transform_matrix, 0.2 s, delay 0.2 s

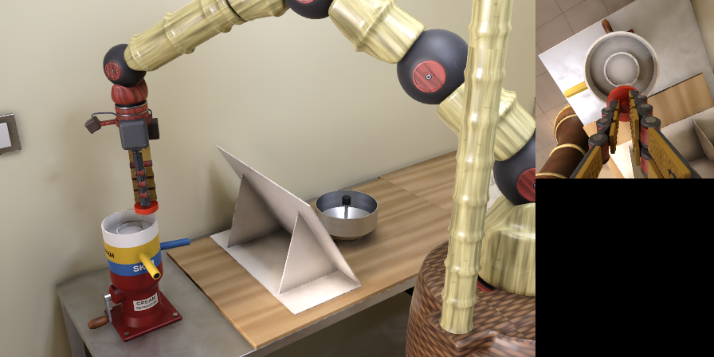R 585 499 1086, -1 -1 -100, 96 -29 -1, 12. Camera -569 737 1656, 82 -37 -43, -43 -90 -3
matrix: 0.286 0.958 -0.010 0.585 0.958 -0.287 -0.013 0.499 -0.016 -0.006 -1.000 1.086; gripper: 0.012

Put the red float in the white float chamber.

matrix: 0.287 0.958 -0.006 0.593 0.958 -0.287 -0.005 0.537 -0.006 -0.004 -1.000 1.078; gripper: 0.007
